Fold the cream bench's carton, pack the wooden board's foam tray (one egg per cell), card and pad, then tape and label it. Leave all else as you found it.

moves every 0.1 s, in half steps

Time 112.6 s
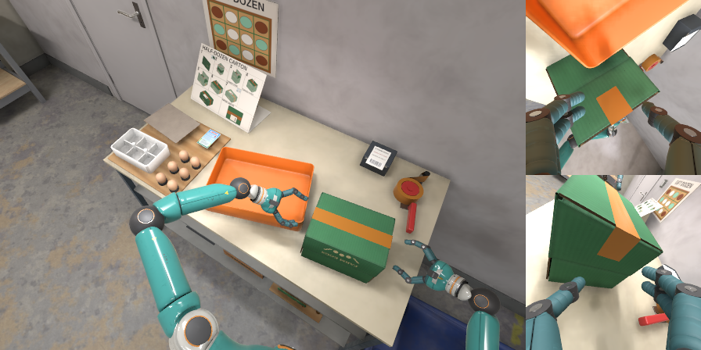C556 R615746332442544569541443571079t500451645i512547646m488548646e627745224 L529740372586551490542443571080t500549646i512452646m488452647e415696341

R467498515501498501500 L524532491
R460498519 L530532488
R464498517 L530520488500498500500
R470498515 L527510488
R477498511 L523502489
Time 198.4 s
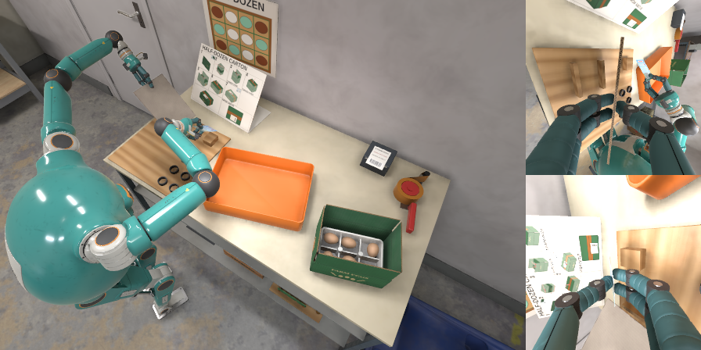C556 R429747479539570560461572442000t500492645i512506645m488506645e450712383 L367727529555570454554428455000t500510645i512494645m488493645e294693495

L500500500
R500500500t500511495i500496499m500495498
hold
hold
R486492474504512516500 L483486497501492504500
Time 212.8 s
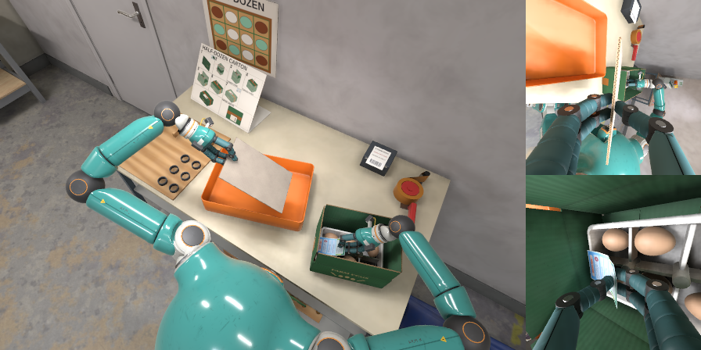C556 R570758346444583507580556478000t500493645i512507647m488507646e615701269 L472691393574565479563424484000t500509645i512493646m488492646e375676359

R509510497t500499500i500501500m500501500
R504502499500500500500t500498500i500502500m500502500
Rt500497499i500503499m500503499
R509498497499500499500t500497500i500504500m500504500
R517498495497500494500t500488500i500511500m500512500
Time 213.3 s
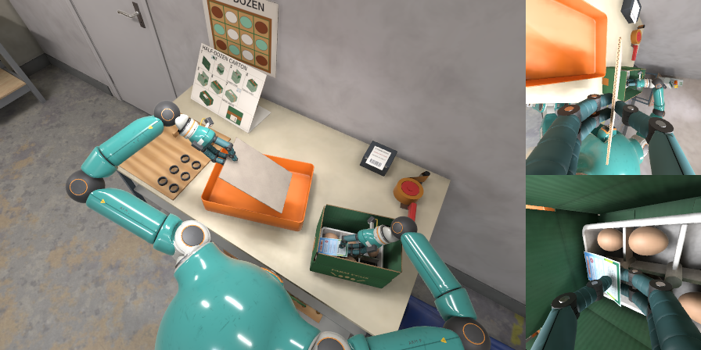C556 R571758345445583507580556478004t500489645i512510646m488510646e615702268 L472691393574565479563424484000t500509645i512493646m488492646e375676359

R520494495499500493500m500510500
R520488495499500493500t500492500m500507500
R523470495
R526450495499500496500
R531432492499500499500
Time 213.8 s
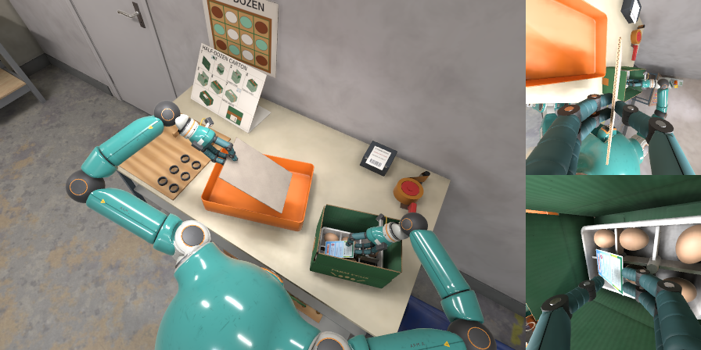C556 R579749343449586506583551477024t500479645i512520647m488520647e615698266 L472691393574565479563424484000t500509645i512493646m488492646e375676359

R536420491500500503500e496464487
R538412491501500507500
R538408491503500509500
R534424492501500507500
R530440494506496506500t500504500i500496500m500496500
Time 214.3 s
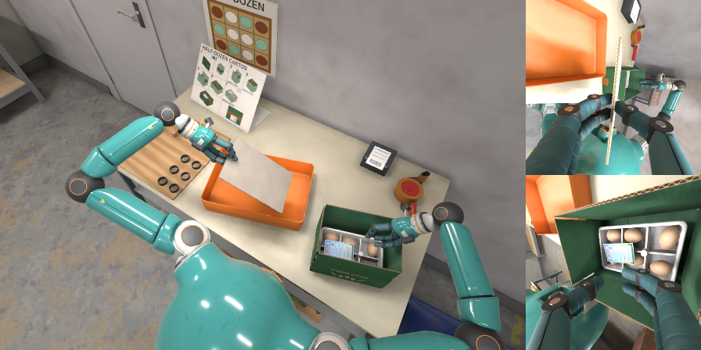C556 R588727341444582508580556479024t500479645i512520647m488520647e614690263 L472691393574565479563424484000t500509645i512493646m488492646e375676359

R538468494525476503500t500505500i500495500m500495500
R554490496545456498500t500505500i500495500m500495500
R578502495552448497500t500505500i500495500m500495500
R598504493552448497500t500505500i500495500m500495500
R598510493552448497500t500505500i500495500m500495500
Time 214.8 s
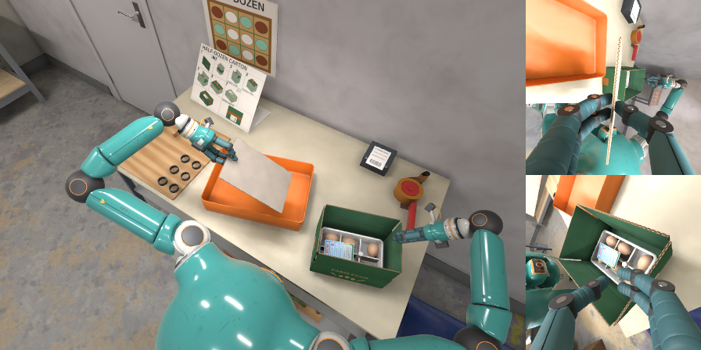C556 R608724339439577518577552537009t500487645i512512647m488512647e615695261 L472691393574565479563424484000t500509645i512493646m488492646e375676359

R584516495555446497500t500505500i500495500m500495500e501522518
R562528496558444497500t500505500i500495500m500495500
R541538497557446496500t500505500i500494500m500495500
R523546498548454496500t500501500i500499500m500499500
R510544499538464497500t500504498i500496498m500496498
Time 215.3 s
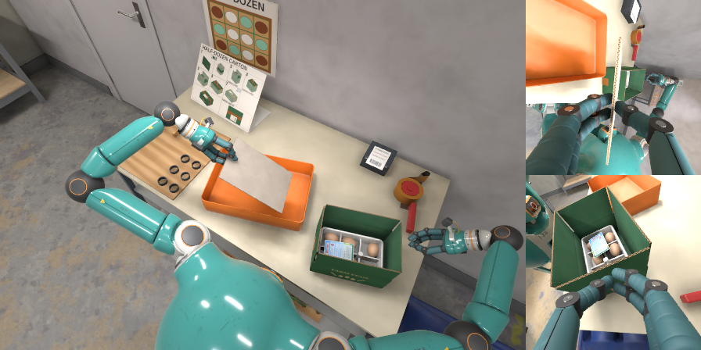C556 R621733338431568524548519586000t500492645i512506647m488507647e616703266 L472691393574565479563424484000t500509645i512493646m488492646e375676359

R503528500521480499500t500507496i500494497m500494497
Rt500510495i500492496m500491496
R500500500501498499500i500493497
Rt500502500i500498500m500498500
Rt500500501i500500501m500500501
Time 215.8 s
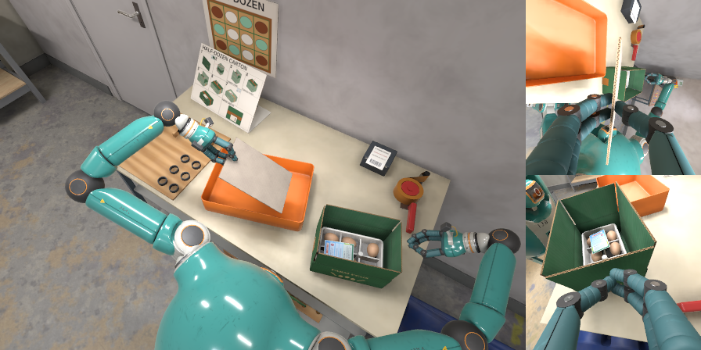C556 R621736338430567524543513590000t500495644i512504646m488504646e616706266 L472691393574565479563424484000t500509645i512493646m488492646e375676359

hold
hold
Rt500502499i500498499
Rm500498499
L510500493
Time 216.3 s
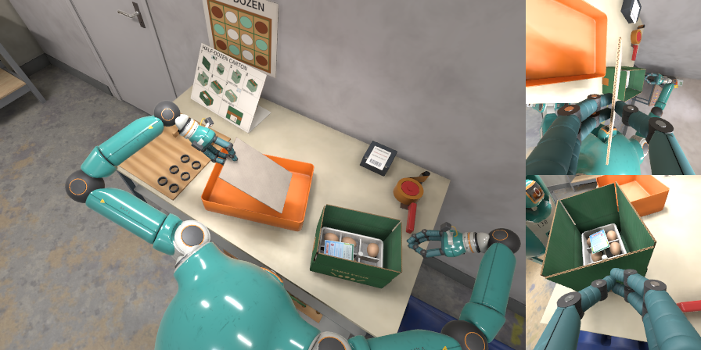C556 R621736338430567524543513589000t500495645i512504646m488504646e616706266 L473691393574565479563424485000t500509645i512493646m488492646e375676359

L534498481501500501500
L560498465501500504500
L580496454501500504500
L592496449501500504500
L593496447501500504500
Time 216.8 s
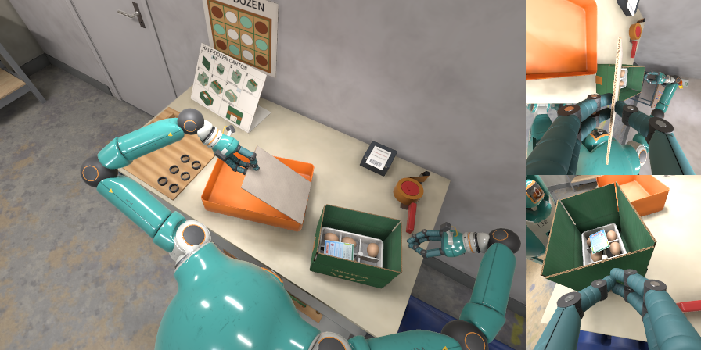C556 R621736338430567524543513589000t500495645i512504646m488504646e616706266 L492690382570569480566427483000t500509645i512493646m488492646e382675371

L590496447501500504500
L588496450e608556631
L586494451500500503500e626540612
L590494447501500504500e646520590
L595496443501498504500
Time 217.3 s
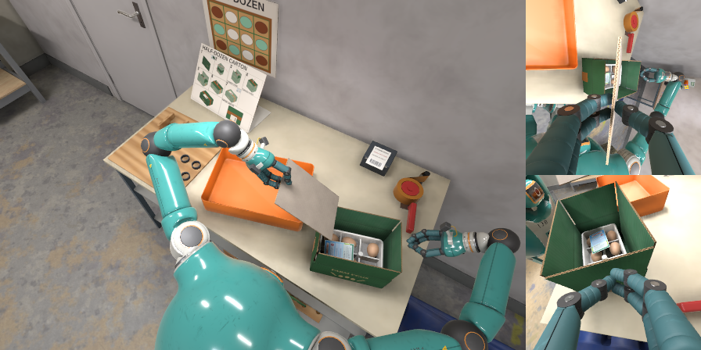C556 R621736338430567524543513589000t500495645i512504646m488504646e616706266 L516690368567572482570431482000t500509645i512493646m488492646e413685402

L596496444501498504500
R500500500 L595498446501500504500
L592508449501500504500
L590522456501500504500
L589540465501500504500
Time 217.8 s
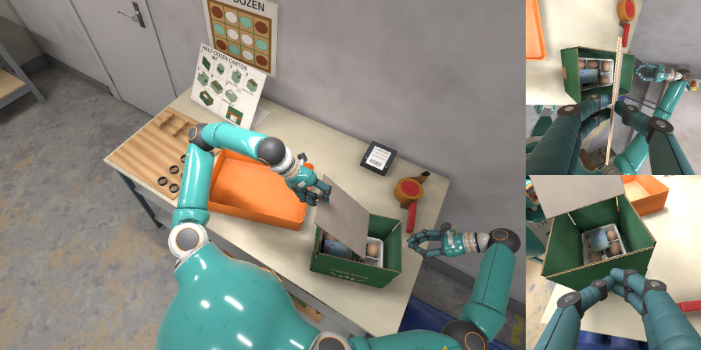C556 R621736338430567524543513589000t500495645i512504646m488504646e616706266 L542693355563576483573435481000t500509645i512493646m488492646e450681407

L584556472500500506500
L583564477501500507500
L581568478503500509500
L580568479503500509500
L574568479503500509500
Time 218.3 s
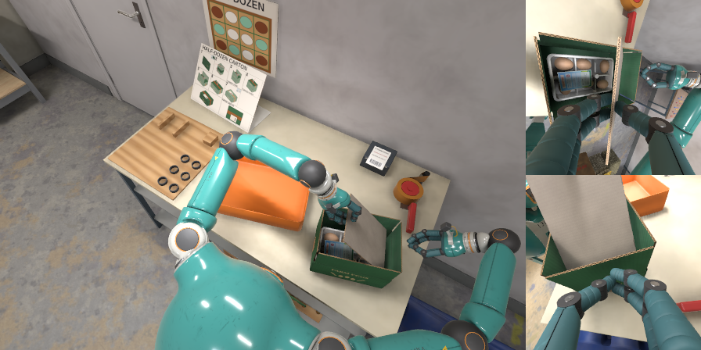C556 R621736338430567524543513589000t500495645i512504646m488504646e616706266 L565711349556581484579442480000t500509645i512493646m488492646e474686403

L557566484503500506500e553518480
L536560491503500506500
L511554497503500511500
L491550503507500519500
L480548505508498526500
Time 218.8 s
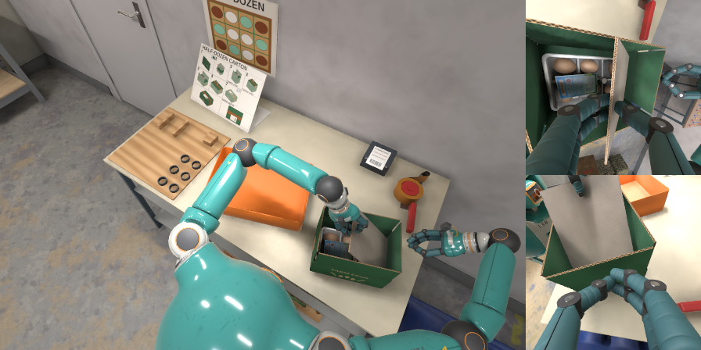C556 R621735338430567524543513589000t500495645i512504646m488504646e616706266 L570727347545588488585453477000t500509645i512493646m488492646e484690399

L473542506509498533500t500491495i500502499
L473538506509500533500t500497499i500501500m500501500
L479534507506500527500t500501500i500501499m500500499
L480532505505500523500t500503500i500500499m500499499
L483532505505500520500t500504500i500499499m500498499
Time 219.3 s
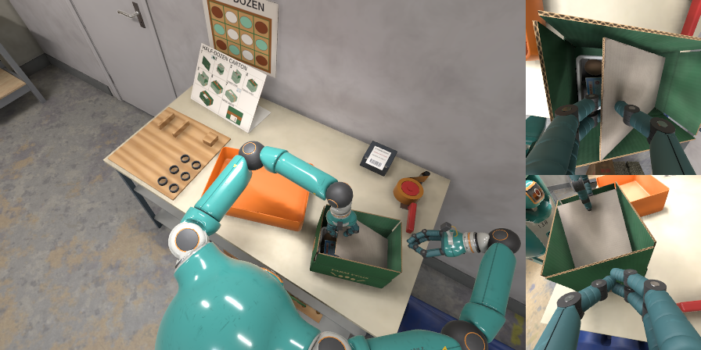C556 R621736338430567524543513589000t500495645i512504646m488504646e616706266 L563736349523597494594476476004t500510645i512490647m488489647e490690396

L489526503505500520500t500504500i500498499m500497499
L491520503507500519500t500506501i500496499m500496500
L493516501505500514500t500516502i500487499m500487500
L493516501503500511500t500524501i500480498m500481499
L494514503501500507500t500523500i500480498
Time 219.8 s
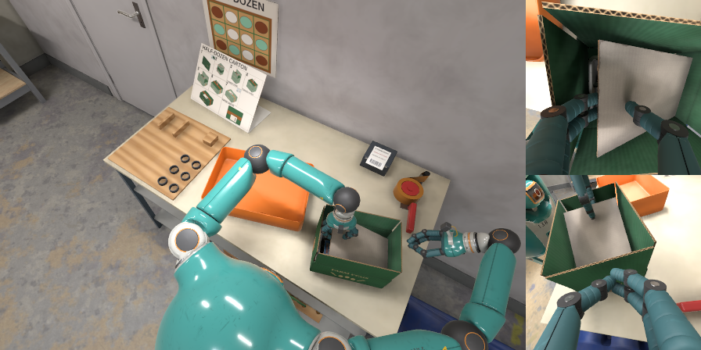C556 R621736338430567524543513589000t500495645i512504646m488504646e616706266 L560742350508600498597492475039t500529645i512473646m488473646e494691393

L496512501501500504500t500508500i500492500m500493500
L496508501501500504500t500498500i500499501m500500501
L496508501i500502502
L496506501500500503500t500496500i500502501
L496506501i500502501
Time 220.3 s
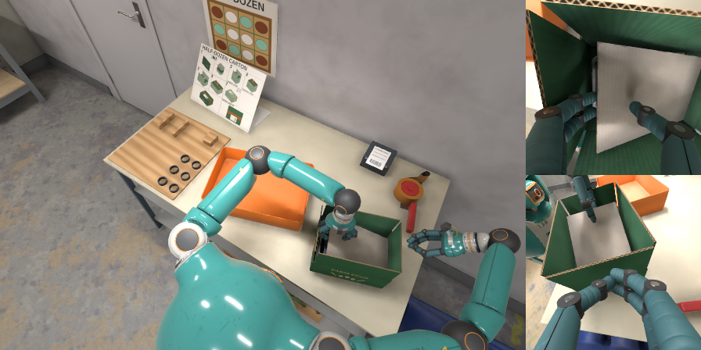C556 R621736338430567524543513589000t500495645i512504646m488504646e616706266 L559744350504600499597496475044t500531645i512470647m488470647e495692392

L499502501501500501500m500501500
L500494500501500501500t500504500i500496500m500496500
L509468497t500513500i500486499m500485499
L516442496t500521500i500479499m500473498
L517430495t500525500i500475500m500471499
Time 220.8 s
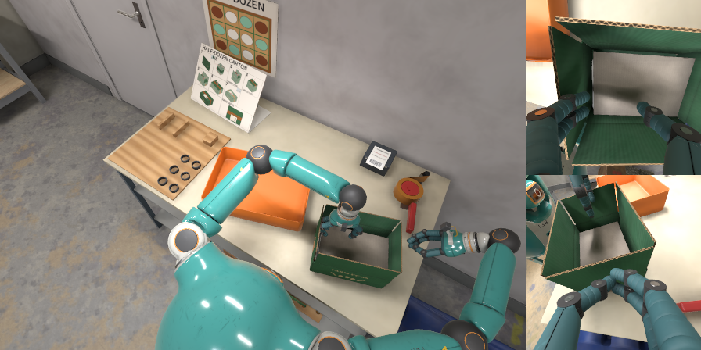C556 R621736338430567524543513589000t500495645i512504646m488504646e616706266 L561736350503600499597496475075t500546646i512455647m488452646e496688390

L516432493t500525500i500476500m500474500
L510458496t500525500i500479501m500483501
L503486500i500487500m500490501
Li500490499m500493500
hold
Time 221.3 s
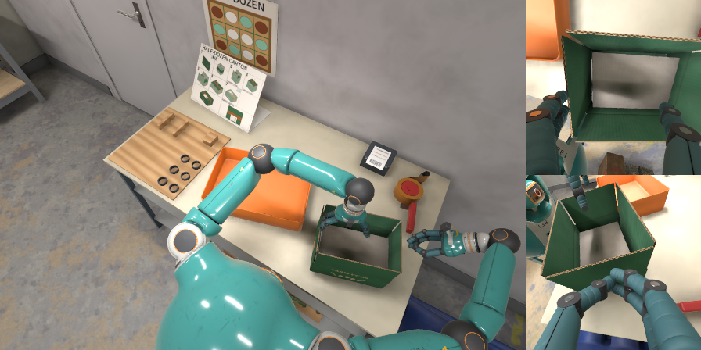C556 R621736338430567524543513589000t500495645i512504646m488504646e616706266 L563728349504600499597496475126t500575646i512429647m488427647e498683387

hold
hold
R499500501 L475500497513530493500
R500502503 L449502493526558486500
L444516493526568486500
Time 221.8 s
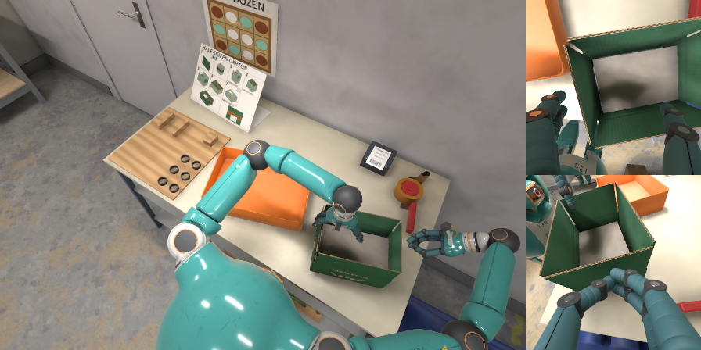C556 R621736338430567524543513589000t500495645i512504646m488504646e616706266 L557728349509599507589495454126t500575646i512427647m488426647e494682390

R499500501 L451534495521568493500
L465542498513556499500
L476540498506540503500
L487524498503520503500
L497508500
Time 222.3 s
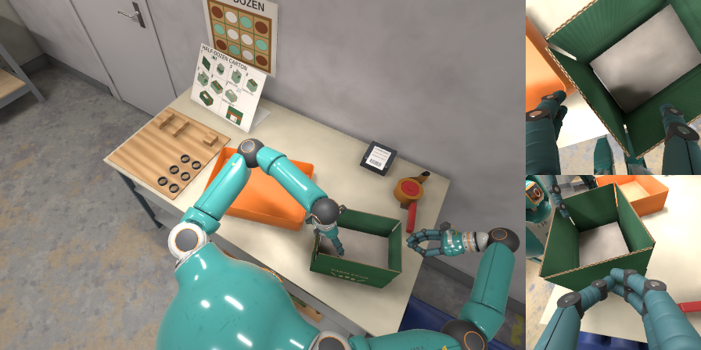C556 R621736339430567524543513589000t500495645i512504646m488504646e616706267 L549738348517598513559500420126t500575646i512427647m488426647e489687395

hold
hold
R493500493 L500502494500510500500
R488500487 L500502489500522500500
R486500483 L502502487500524500500e500500500
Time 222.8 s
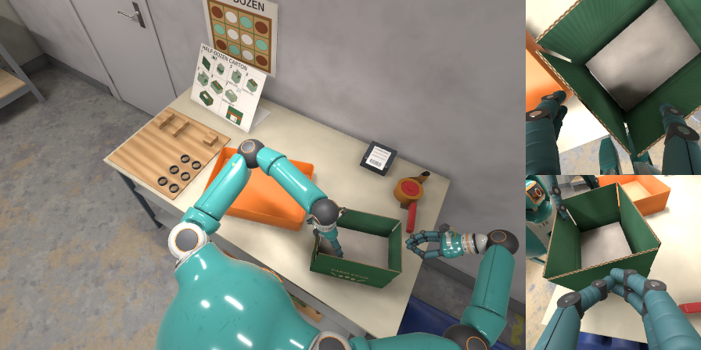C556 R619736337430567524543513589000t500495645i512504646m488504646e616706264 L549738346518598511551500414126t500575646i512427647m488426647e489687395

R485500484 L503502489500522500500e501500499
R475500491 L510502488500514500500e509502495
R462502500 L519502485e516502490
R453504506e500496480 L536500488497492497500t500501499e524500482
R452506510 L550500491496482496500
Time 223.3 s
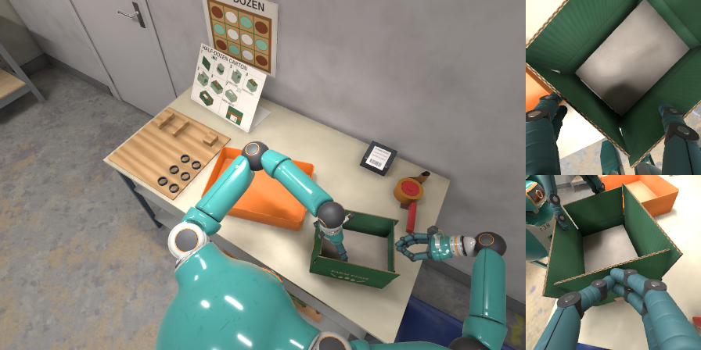C556 R610736336430568524543513589000t500495645i512504646m488504646e616706257 L555738343519598509548499412126t500574646i512424646m488426647e492687393

R462508509 L549498503490472493500
R469514508 L544498511488462490500
R474514508 L539494515488456487500i500506503
R476514506 L538496517486454486500i500507503
R480516505 L535498519486456486500i500509504
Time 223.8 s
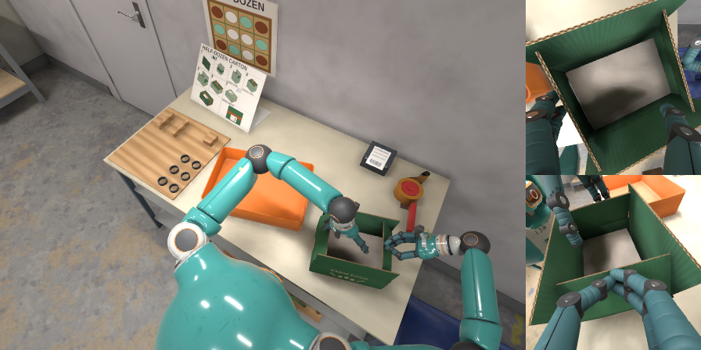C556 R603739338430567524543513589000t500495645i512504646m488504646e616706255 L565737346525597507574486434126t500575645i512420644m488426646e495689391

R482518504 L531500521489456483500i500510504
R483518502t500511495i500491496m500491496 L526502522491456481500i500510504
R487518501t500520488i500483491m500483491 L522504523492454483500i500510504
R487520501t500525483i500479488m500479488 L522506523493454481500m500503501
R487524501t500523484m500481489 L525512520495458483500
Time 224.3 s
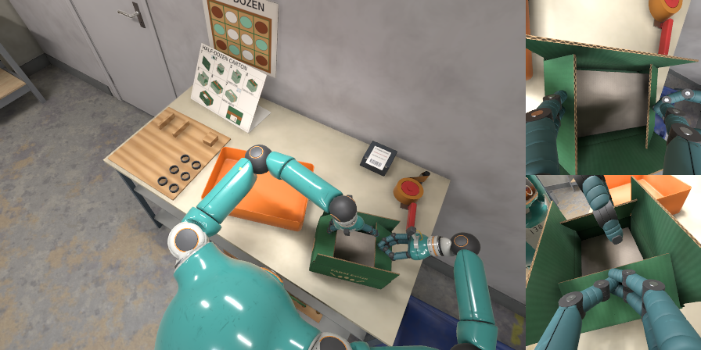C556 R599744339430567524543513589000t500499642i512501645m488501644e616708254 L572737352536592514592468476126t500575645i512428648m488423645e495690392

R486536500t500522486m500482490 L531530515497470500500m500504502
R484546498t500521486i500482490 L535548508501482518500m500506502
R492544497 L531560504502488531500i500501501m500506503
R496534498 L525564503503490535500m500507503
R500520500t500516490i500486492m500486493 L515556505504494527500i500498499m500507503
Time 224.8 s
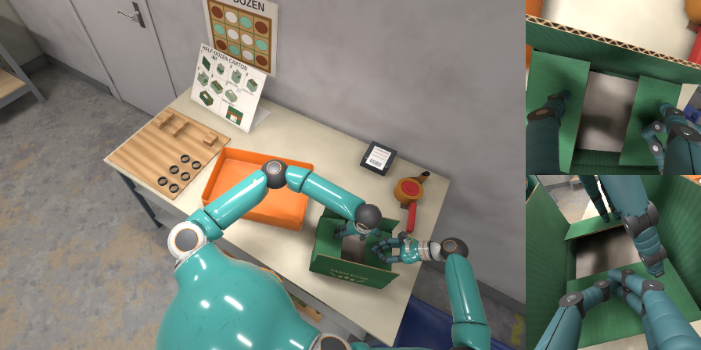C556 R596752339430567524543513589000t500500642i512501645m488501644e616711253 L579750353511598519599491490126t500575645i512432649m488424646e507694380

Rt500510494i500492496m500492496e500496500 L508544503504498516500i500497499m500507503
Rt500504498i500497499m500496499 L504538504503498511500i500496498m500508503
R501500499t500498501i500501501m500501501 L504534504501498510500i500496498
R503478494500502503500t500497501i500502501m500503502 L503524503m500508503
R504448490500502506500t500497500i500502500 L500514503501500501500
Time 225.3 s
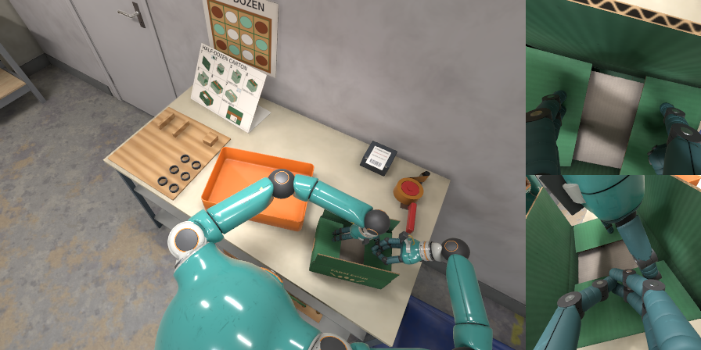C556 R596749338429566524543514589000t500496644i512503646m488504646e616710252 L580757353502598520600500492126t500575645i512427647m488424646e512698374

R506420483500502508500
R506406478500504508500m500501500 Lt500499501m500508503
R499412467500504508500 Lm500508503
R487430457500504511500e493462457 Lm500509503
R473460437500504511500
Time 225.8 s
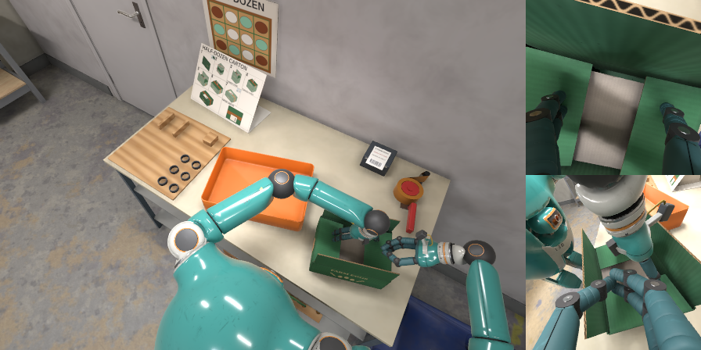C556 R594727329425560527545517587000t500495643i512503645m488504646e615701244 L580757353502598520600500491126t500575646i512426647m488427647e512698374

R461486421500502511500
R461500424500502511500
R469502441500502508500 Lm500506502
R482504467
Lt500499500m500505501
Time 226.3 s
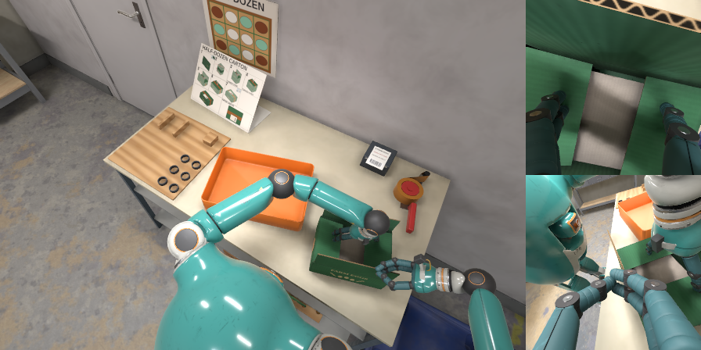C556 R586727313422555528546520587000t500495643i512503646m488504646e609693226 L580757353502598520600500491126t500576646i512426647m488428647e512698374

hold
Lm500504501
R501500501 Lm500503501
Rm500499500
Lt500498501m500502502
Lm500501501
hold
R501500501 Lm500501500
Lm500501500
Lm500500501
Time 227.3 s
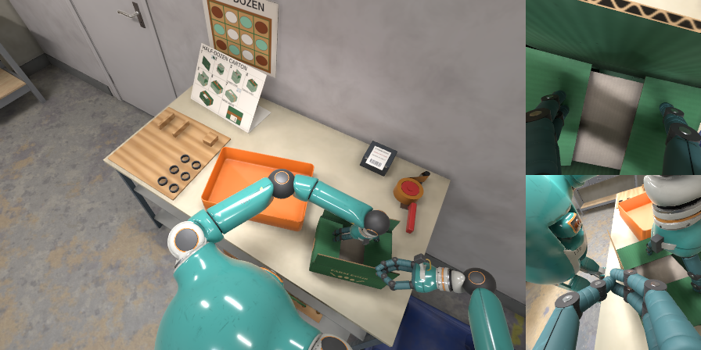C556 R586727313421555528545521587000t500495643i512504646m488503646e609693226 L580757353502598520600500491126t500575646i512426647m488428647e512698374

R501510501 Lt500499500m500499500
R500526503t500500501
R501530516496504501500
R508520537490508504500 Lm500498499
R513520548486510505500i500499500
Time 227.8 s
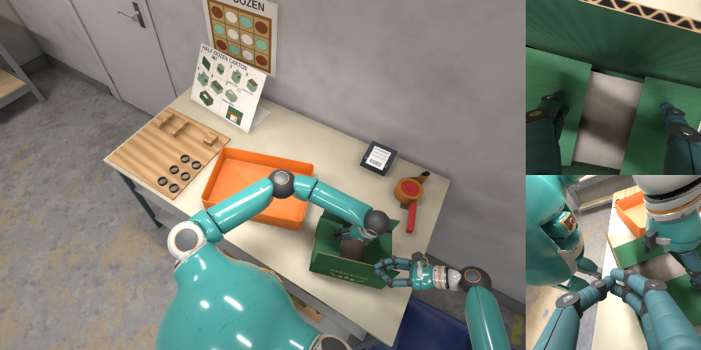C556 R587730317422555529548523585000t500494644i512504646m488501645e611696229 L580757353502598521600500491126t500575645i512426647m488428648e512698374

R514526553483512505500t500501499i500499500
R514534550481514507500t500501499 L500508503t500499501m500497499
R513542546483516508500m500504501 Lm500497498
R510550537487520504500e507514521 Lm500496498
R506554527492526500500i500499500
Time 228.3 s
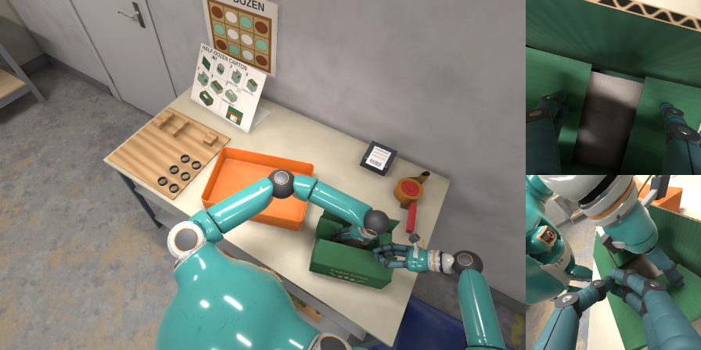C556 R590737330424556532557536574000t500494644i512504646m488501645e615703240 L580757353502598520600500491126t500575646i512426647m488427647e512699374

R504542524500530494500m500503501
R501540518504532490500 Lm500497499
R501538513505532487500i500499500 L490494504506502497500
R500536508503532486500 L477472508514510489500
R497534506503532486500 L464444509522518479500t500491500i500508500m500509500
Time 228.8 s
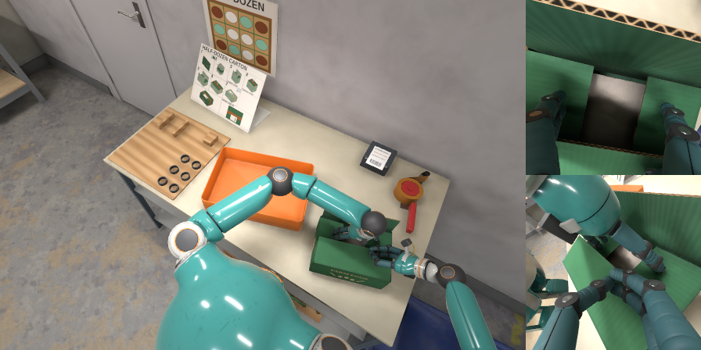C556 R591747335442561553579527555000t500494644i512503646m488501645e612700232 L578754354507597525599496488126t500575646i512426647m488424646e510696377

R496534501502530484500t500500499 L457420507529524472500t500490502i500505501m500506502
R497526500500522489500 L459406503535526470500t500482505i500514504m500515505
R499516499502512496500 L463402502535528470500t500470503i500524504m500524504
R499508499t500501500 L473402506535528470500t500502498i500501499m500501499e449426519
Rt500501500 L488404517533528468500t500511495i500494496m500494496
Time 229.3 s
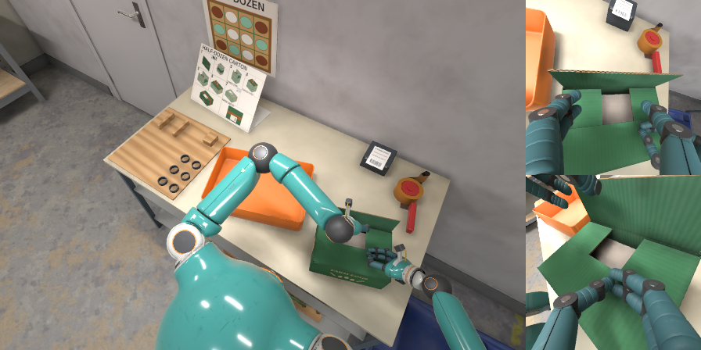C556 R591752336457564563589520541000t500493643i512503646m488501645e610696227 L569729356542578547589477460086t500550650i512447650m488446650e496677385

L505428531533528468500t500513497i500491497m500492497
L519468549536526468500t500489501i500509501m500509501
L523508550533524471500t500501499i500499499m500500499
L519538537525520477500
L512540522517514483500
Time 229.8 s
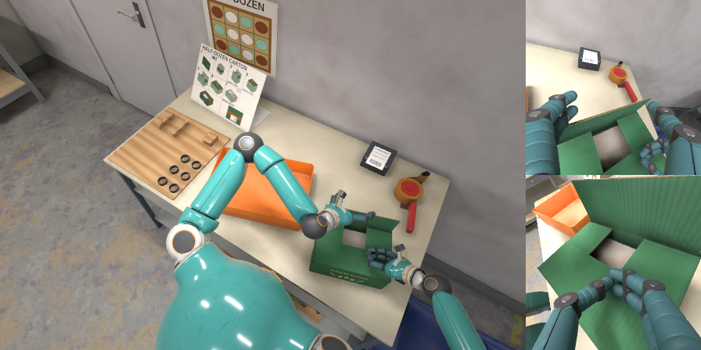C556 R591752336457564563589520541000t500493644i512503646m488502645e610696227 L573722367571547552568472433104t500561647i512440647m488440647e487677393

L505522509
L501506501501502499500
hold
hold
hold
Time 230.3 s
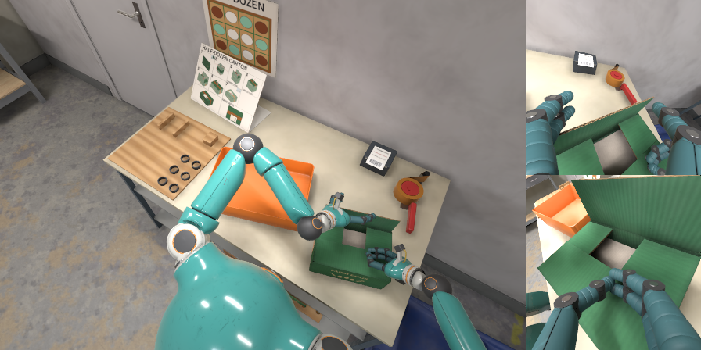C556 R591752336457564563589520541000t500493644i512503646m488502645e610696227 L574725368574543552565472430110t500564646i512437646m488437646e486680394

R500506500 L500512503
L500524503
L500526500
R499506499 L499522496t500499500i500501500m500501500
L492518474
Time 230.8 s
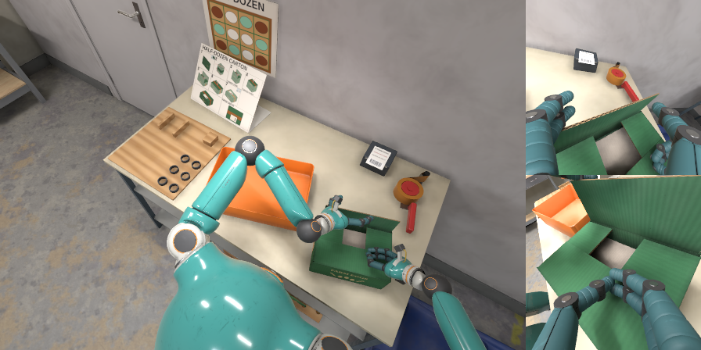C556 R591752336457564563589520541000t500493644i512503646m488501644e610696227 L574729368574542552565472430109t500564646i512437646m488438647e488683395

L483520450t500497500i500503500m500503500e533504477
L480530442t500494501i500505501m500504501e540508473
L482540443t500487502i500510502m500509502
L483548450t500479501i500517502m500515501
L487554457t500482500m500514501
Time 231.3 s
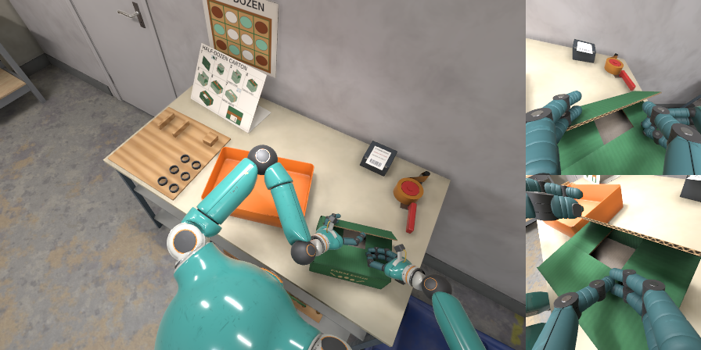C556 R591752336457564563589520541000t500493644i512503646m488502645e610697227 L569737353574543552566474429079t500546647i512451648m488449648e497686388

L490560466t500485499i500513500m500514500e539518466
L494560473t500513498i500491498m500494499e535494461
L498552483m500490498e528490465
L497544491m500488499e520492472
L496528498m500489498
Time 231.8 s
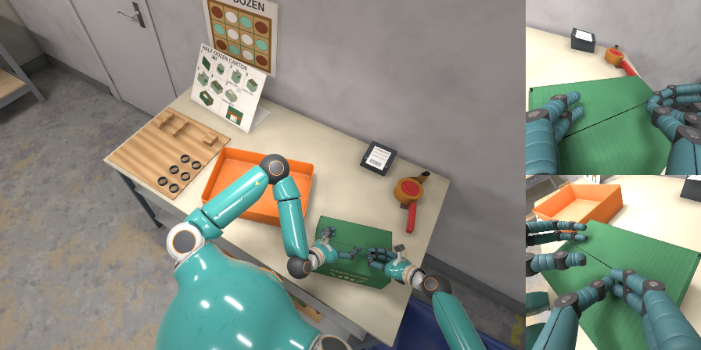C556 R591752336457564563589520541000t500493644i512503646m488502645e610696227 L567749348575541552565473429090t500555645i512445647m488451647e506686379

Lt500502500m500488498
L497512500m500487498
Lm500485498
L497512500m500484498
R499502499 L497510500m500483498
R499480496 L498488504m500482498
R499452490 L501462510m500482497
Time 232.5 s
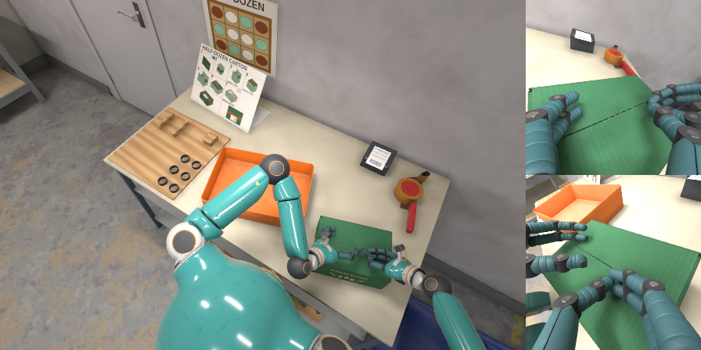C556 R591750336457564563589520541000t500493644i512503646m488502645e610696227 L567748348574542552565473429095t500557645i512445646m488444647e506684379

R498426474t500501500 L507430521m500487497
R498414460497500500500 L510414534499500501500m500493498
R512418461496500501500m500501500 L507418548503500506500m500497499e439434525
R532432472493504501500t500501500 L503430561508500514500m500507502
R556460507484510504500t500495501i500505501m500506501 L492454576515502533500m500511502
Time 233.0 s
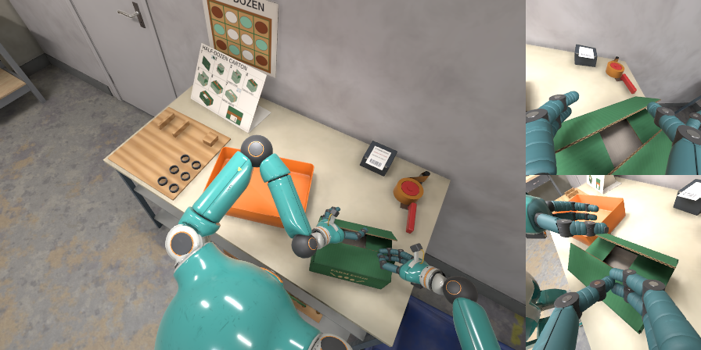C556 R594729327457566562590521539000t500494644i512503646m488504646e603686218 L569728359572545553566478429100t500557645i512444646m488434645e492669385

R577484543474518508500t500483502i500517501m500517502 L484476590517504547500m500510502
R586500562469524508500t500477501i500524500m500524501e550544593 L474490594514508553500
R588504563463530505500t500479500i500522500m500522500 L465490591507514551500
R578514559456536500500i500515500 L453488584500518547500
R569532553449540499500 L443490579496522542500
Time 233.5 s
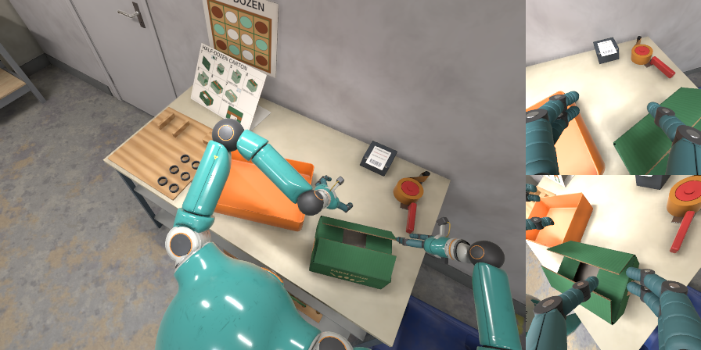C556 R616729340466581547594535508042t500469645i512528647m488529647e614695242 L560724383551569551560514421095t500557645i512444646m488444646e471661393

R562554548442544494500 L432490573492526535500e400500531
R554574545438546493500t500500501 L422490569487528529500e390508530
R544580541437548489500 L416490563484530521500e380522528
R537582533438548484500t500501500 L412492561483532514500e375534522
R530570526448544483500 L411492557483532505500e374540512
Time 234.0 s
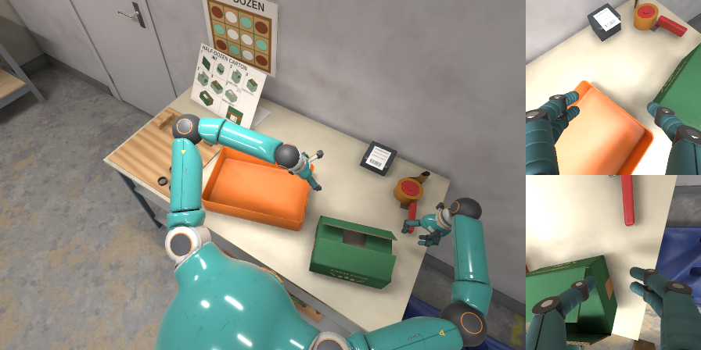C556 R629745350482598510588520456047t500467646i512531647m488531647e613698278 L540722399544584531535515408095t500557645i512444646m488444646e440665400

R522552518461536485500 L411490552483532497500e374544501
R511530509479520490500 L406492543486532488500e369548487
R504510504493506496500 L402494533488532481500e369550473
L400494520494530476500
L399494513498526472500
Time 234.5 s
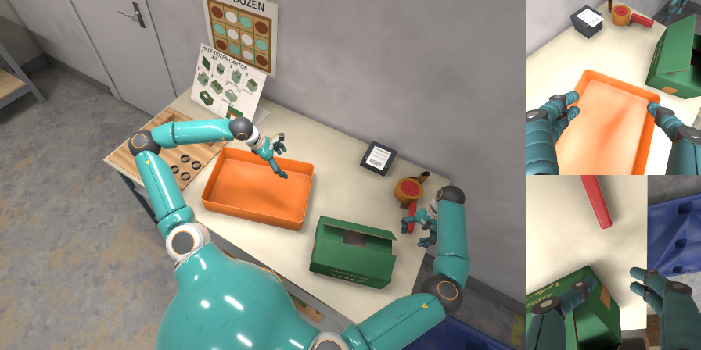C556 R633754353490599489577500436046t500468645i512531647m488531647e608700292 L512719410560580502504500400095t500557645i512444646m488444646e404679395

L397496504505522468500
L397496499509516466500
L410498495511510471500e410552414
L431498494510506476500e438544429
L463500496506502486500e464528457
